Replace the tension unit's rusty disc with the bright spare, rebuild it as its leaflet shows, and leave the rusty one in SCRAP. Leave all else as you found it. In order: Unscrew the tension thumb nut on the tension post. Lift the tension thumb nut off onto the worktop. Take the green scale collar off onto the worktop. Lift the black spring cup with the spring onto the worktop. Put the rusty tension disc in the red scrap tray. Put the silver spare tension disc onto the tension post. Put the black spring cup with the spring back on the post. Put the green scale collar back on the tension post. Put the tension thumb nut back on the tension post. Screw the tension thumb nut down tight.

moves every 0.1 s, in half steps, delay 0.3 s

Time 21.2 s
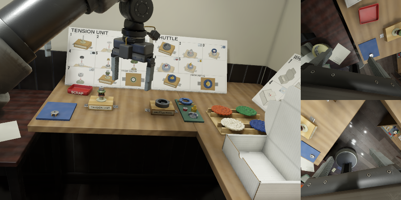C525 R489565416500600500585500447110e489485353 L391566483500600500585500447110e337488451

hold
B500500495
B500500483
B500500466
R504500496 L506500497 B500500451
L507498496 B500500438
R504500493 B500500430
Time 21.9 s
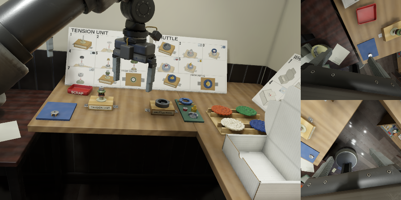C525 R490565414500600500584500446110e489485351 L394566483500600500584500446110e339488452

R502500496 B500500426
B500500428
L499500499 B500500433
B500500443
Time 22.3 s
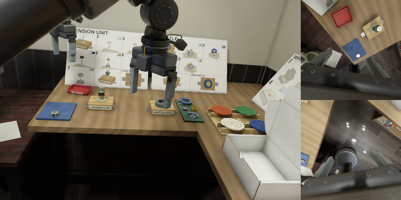C525 R505565388500600500572500431110e492485330 L423566474500600500572500431110e360488454

L499500501 B500500457
R497500503 B500500472
L496500504
R496498507 L494500506
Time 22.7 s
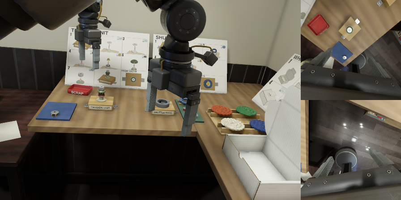C525 R514565361500600500559500419110e490485306 L449566460500600500559500419110e384488452

hold
hold
hold
hold
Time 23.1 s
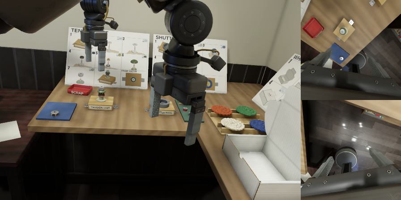C525 R514565357500600500556500417110e489486299 L453566458500600500556500417110e390488451

R501500499
hold
hold
hold
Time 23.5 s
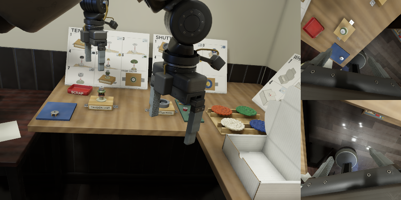C525 R514565357500600500556500417110e489485300 L452566458500600500556500417110e390488451

hold
L501502504500540500460
L501504510500582500460
L501504513500608500460
L501504513500612500460e502498496
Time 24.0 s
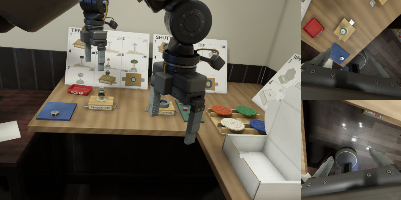C525 R514565357500600500556500417110e489486300 L452566458500600500556500417110e390488451

L503504511500612500460e504504502
L504504513500612500464e504512507
L504506516500614500500e506510506
L501510518500612500500e506512506
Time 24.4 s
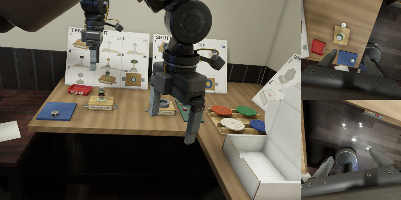C525 R514565357500600500556500417110e489486300 L453567461500600500499500400076e390486450

L502514523500612500500e507512504
L504516524500614500500e508516506
L506518524501614499500e508516506
L505518526501614499500e508518509
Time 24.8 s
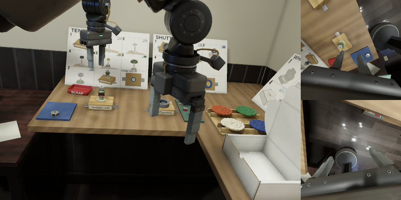C525 R514565357500600500556500417110e489485300 L453568463500600500440500420040e391488451

L504518524500612500500e508520509
L504518524500612500500e510516507
L502522520500610500500e507516507
L502524517500612500500e505518509
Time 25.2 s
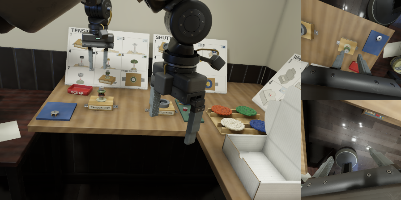C525 R514565357500600500556500417110e489486300 L454571467500600500402500482040e393491452

L502526514500612500500e507522510
L502526514500614500500e504520510
L502526514500612500500e503522511
L503526511500614500500e503522511
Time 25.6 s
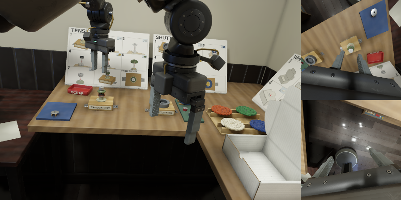C525 R514565357500600500556500417110e489486300 L455576472500600500420500560040e394495454

L501524510500612500500e503522511
L501520507500612500500e501514507
L500518506500612500500e500514508
L501514501500612500500e501514507
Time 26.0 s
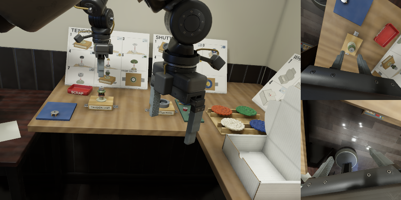C525 R514565357500600500556500417110e489485300 L455581474500600500481500598040e396499456

L501512501500612500500e498508504
L500512500500612500500e500506503
L499512501500612500500
L500510500500606500500
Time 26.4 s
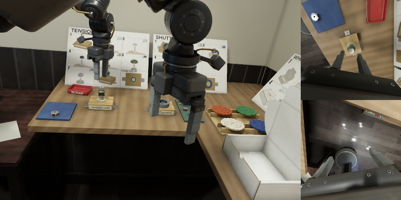C525 R514565357500600500556500417110e489485300 L455584476500600500552500585040e396502457

L500506500500572500500
hold
L500500500
hold
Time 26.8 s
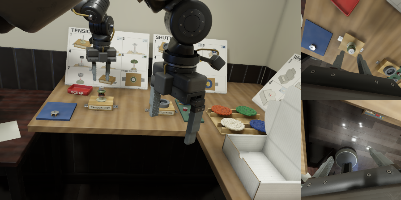C525 R514565357500600500556500417110e489486300 L455586476500600500593500537040e396502457

hold
L500510500500506500500
L503522500500512500500
L503532500500518500500
L503534500500518500500
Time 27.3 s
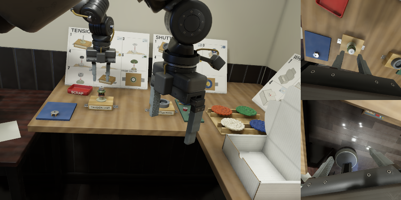C525 R514565357500600500556500417110e489486300 L455587476500600500599500515040e396501457

L501532499500518500500
L501530499500516500500
L500518500500510500500
hold
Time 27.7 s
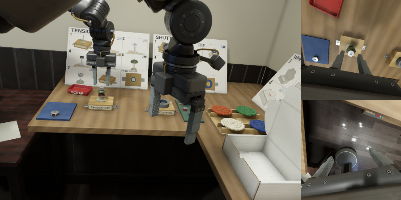C525 R514565357500600500556500417110e489486300 L456592476500600500600500505040e397504457

hold
L500500500500500500475
hold
hold
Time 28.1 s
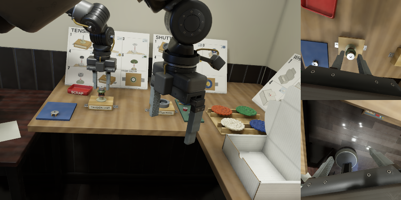C525 R514565357500600500556500417110e489486300 L456596476500600500600500498040e398506458

hold
hold
hold
hold
L500498500500500500492
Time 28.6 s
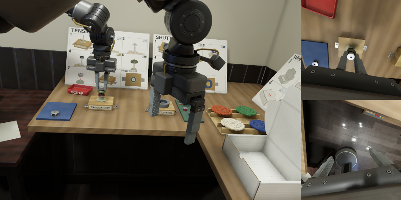C525 R514565357500600500556500417110e489486300 L456596476500600500600500498021e398506458

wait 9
L501496499500452500500
L501496499500402500500
L501496499500366500500
L500498500501362499500
L500498500501362499500
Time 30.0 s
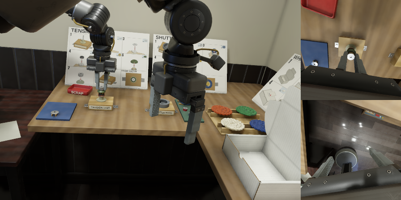C525 R514565357500600500556500417110e489486300 L456596476500600500600500505021e398506458

L500498500501362499504
L500498500501360499500e500516508
L500498500501360499500e500504503
L500498500501364499500e499498501
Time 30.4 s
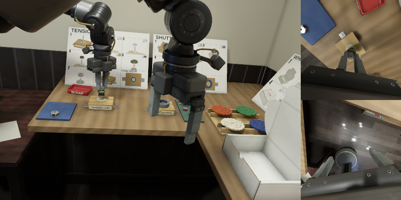C525 R514565357500600500556500417110e489486300 L456596476500600500560500580020e397511461

L500498500500362500500e499502501
L500498500500362500500e499496499
L500498500500362500500e499496499
L500498500500362500500e501498499
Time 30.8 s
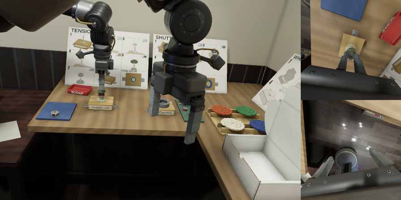C525 R514565357500600500556500417110e489485300 L456596476500600500474500597020e397513462

L500498500500362500500e500500500
L500498500500362500500e500498500
L500498500500364500500e500500500
L500498500500364500500e500500500
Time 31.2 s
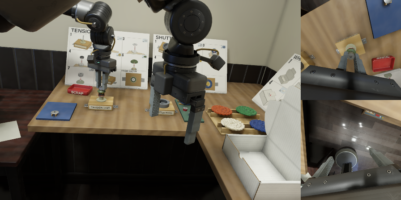C525 R514565357500600500556500417110e489485300 L456596476500600500413500550020e397513462

L500498500501362501500e501502499
L500498500501362501500e501500499
L500498500500362500500e503502500
L501498499500362500500e501500499
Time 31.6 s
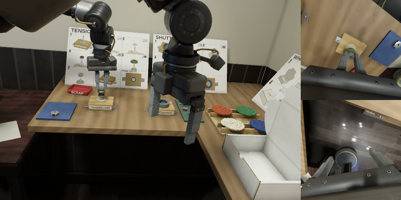C525 R514565357500600500556500417110e489486300 L456596476500600500411500454020e397513462

L500498500500364500500e500500500
L500498500500362500500e500498500
L500498500500380500510e500494497
L500498500500462500507
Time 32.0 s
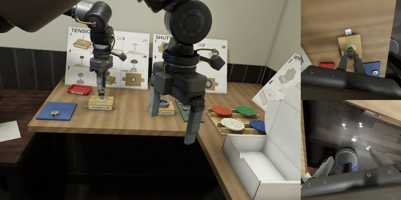C525 R514565357500600500556500417110e489486300 L456596476500600500481500402020e397513462

L500500500500558500500e500476489
L500500500500620500500
L500500500500636500500e500488494
L500500497500638500500
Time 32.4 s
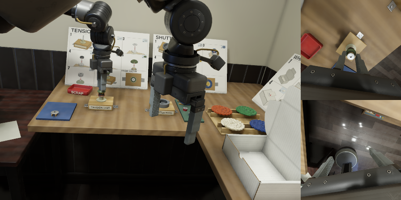C525 R514565357500600500556500417110e489486300 L456595476500600500550500413030e397512462

L500500500500636500500e497504503
L500500500500636500500
L500500500500638500500e497504503
L500500500500638500500e499502501
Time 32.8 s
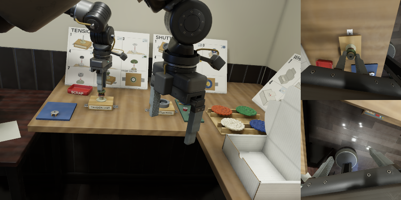C525 R514565357500600500556500417110e489486300 L456595476500600500470500405027e397510460

L500500500500638500500e496504504
L500500500500638500500e500500500
L500500500500638500500e500500500
L500500500500636500500e500500500
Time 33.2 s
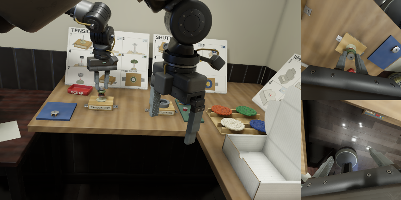C525 R514565357500600500556500417110e489486300 L456595476500600500411500454027e397510460

L500498500500636500500e499500501
L499500499500638500500e500500500
L500500500500638500500
L500500500500636500500e500500500
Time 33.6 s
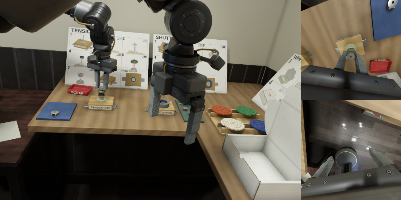C525 R514565357500600500556500417110e489486300 L456596476500600500409500541027e397510460

L500498500500636500500e500504503
L500500500500638500500e498506504
L499500501500638500500e500500500
L500500500500636500500e500500500
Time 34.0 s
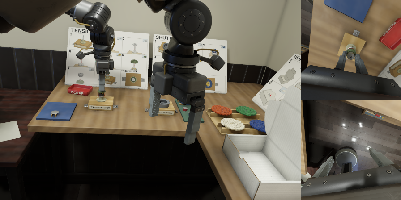C525 R514565357500600500556500417110e489486300 L456596476500600500486500599027e397509460

L499500499500636500500
L499500499500636500500e503494497
L500498500500630500500
L500500500500588500500
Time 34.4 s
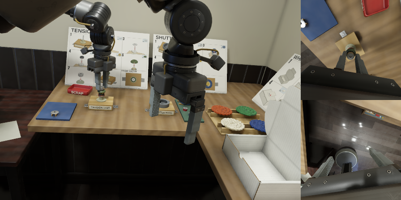C525 R514565357500600500556500417110e489486300 L456596476500600500569500572027e397510460

hold
hold
hold
L500498500500450500488
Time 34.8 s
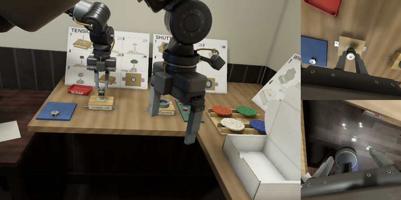C525 R514565357500600500556500417110e489485300 L456596476500600500600500501027e397508459

L500498500500400500500
L500500500500366500500
L500500500500362500500
L500502500500362500500
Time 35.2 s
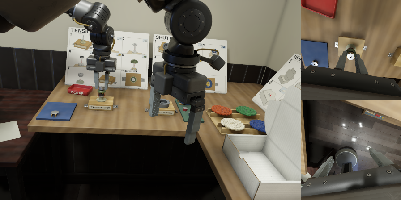C525 R514565357500600500556500417110e489485300 L456596476500600500600500499027e397508460

L500502500500362500492e500514506
L500502500500362500500e500502500
L500502500500362500500e499496499
L500502500500362500500e497498500
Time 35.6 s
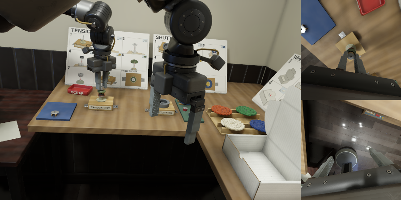C525 R514565357500600500556500417110e489485300 L456595476500600500559500580021e397513462

L500502500500362500500e499502501
L500502500500362500500e496500501
L500502500500364500500e499502501
L500502500500364500500e500500500
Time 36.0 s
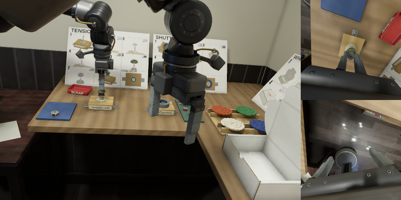C525 R514565357500600500556500417110e489485300 L456595476500600500474500597021e397513462

L500502500500362500500e500500500
L500502500500360500500e500500500
L500502500500362500500e499502501
L500502500500364500500e500502500
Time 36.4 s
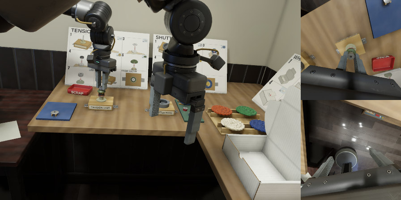C525 R514565357500600500556500417110e489486300 L456595476500600500414500550021e397513462

L500502500500364500500e500500500
L500502500500362500500e500500500
L500502500500362500500e501504501
L500502500500364500500e500500500
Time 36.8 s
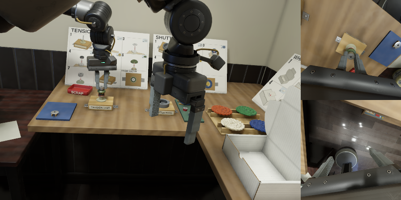C525 R514565357500600500556500417110e489486300 L456595476500600500412500453021e397513462

L500502500500362500500e500500500
L500502500500362500500e500500500
L500502500500380500510
L500502500500464500506e500494497
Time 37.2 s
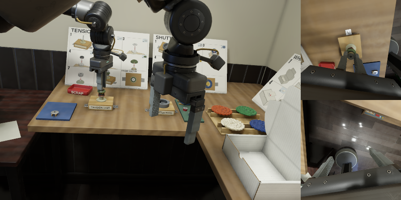C525 R514565357500600500556500417110e489486300 L456595476500600500471500404021e397513462

L500502500500556500500
L500502500500620500500
L500500500500636500500
L500498500500638500500e500492497
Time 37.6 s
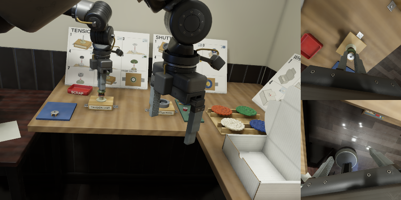C525 R514565357500600500556500417110e489486300 L456595476500600500551500414021e397513462

L500498500500638500500
L500498500500638500500e500500500
L500500500500638500500e500500500
L500500500500638500500e496506504
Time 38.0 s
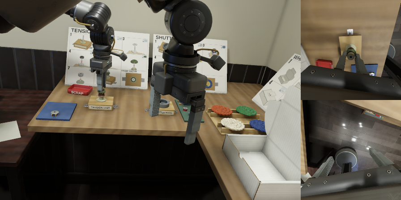C525 R514565357500600500556500417110e489486300 L456596476500600500470500404027e397510460

L500500500500636500500
L500500500500638500500e500500500
L500500500500638500500e500500500
L500500500500638500500e498506504
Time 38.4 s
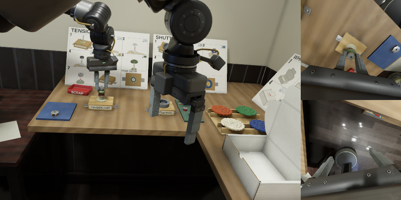C525 R514565357500600500556500417110e489485300 L456595476500600500407500464027e397510461

L500500500500638500500
L500500500500638500500e497498500
L500498500500636500500e500502500
L500500500500638500500e498508504
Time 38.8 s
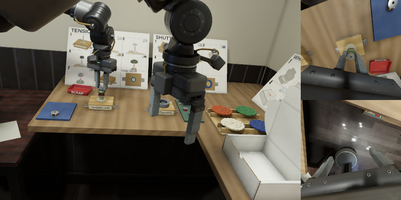C525 R514565357500600500556500417110e489485300 L456596476500600500413500550027e397510460

L500500500500636500500
L499500499500636500500e500498500
L499500499500636500500e500500500
L500500500500638500500e498506504
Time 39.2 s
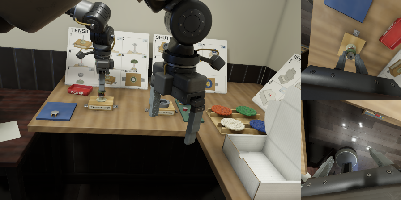C525 R514565357500600500556500417110e489486300 L456596476500600500486500599027e397510460

L500500500500640500500
L500500500499638501500
L500500500499630501500
L500498500500588500500
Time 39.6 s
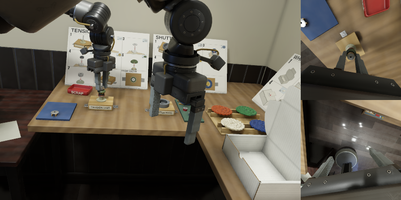C525 R514565357500600500556500417110e489486300 L456596476500600500560500580027e397510461

L500498500500542500500
hold
L500502500500500500500
hold
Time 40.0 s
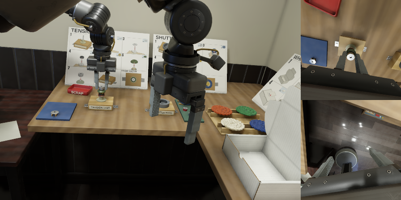C525 R514565357500600500556500417110e489485300 L456596476500600500600500501027e398506458

L499500499
hold
hold
L500500500500450500488
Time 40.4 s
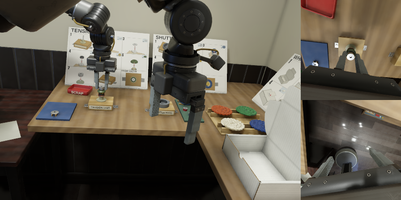C525 R514565357500600500556500417110e489485300 L456596476500600500600500497027e398506458

L500500500500400500500
L500500500500366500500
L500500500500364500500
L500500500500362500500
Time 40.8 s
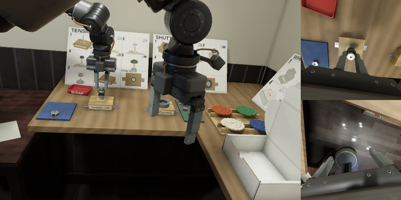C525 R514565357500600500556500417110e489485300 L456596476500600500600500505027e397506459

L500500500500362500492
L500500500500362500500e500514506
L500500500500364500500e499502501
L500500500500364500500e499494499
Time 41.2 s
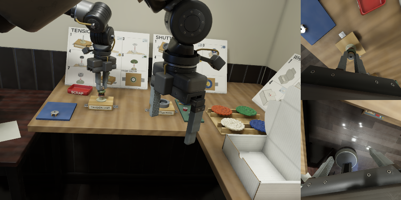C525 R514565357500600500556500417110e489485300 L456596476500600500560500580021e397512461

L500500500500362500500e499496499
L500500500500362500500
L500500500500362500500e499502501
L499500499500362500500e501502501
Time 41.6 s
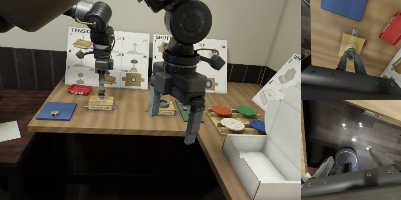C525 R514565357500600500556500417110e489485300 L456596476500600500474500597021e397513462

L499500499501362501500e501500499
L499500499500362500500e500500500
L499500499500364500500e501496499
L500500500500364500500e501498499
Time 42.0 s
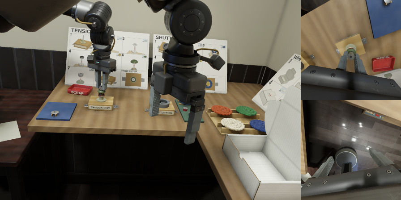C525 R514565357500600500556500417110e489485300 L456596476500600500408500540021e397513462

L500500500500362500500e501498499
L500500500500362500500e501500499
L500500500500362500500e500500500
L500500500500364500500e500502500
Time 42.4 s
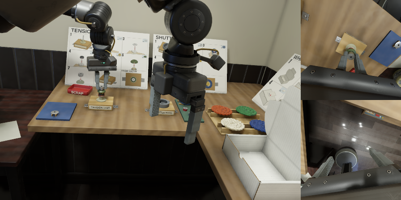C525 R514565357500600500556500417110e489485300 L456596476500600500412500453021e397513462

L500500500500362500500e500500500
L500500500500362500500e500500500
L500500500500380500510e500498500
L500500500500462500506
